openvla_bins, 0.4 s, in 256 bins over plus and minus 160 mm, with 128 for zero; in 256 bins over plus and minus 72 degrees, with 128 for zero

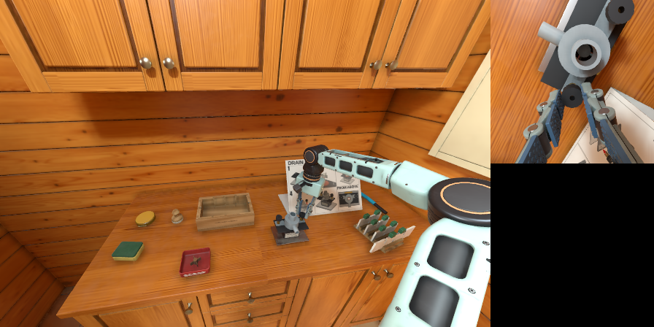R 257 214 726, 0 88 48, -78 -30 55, 25. Base. Camera 662, 0 -88 -48

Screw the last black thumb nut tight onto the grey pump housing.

128 128 128 128 202 169 0 128 128 128
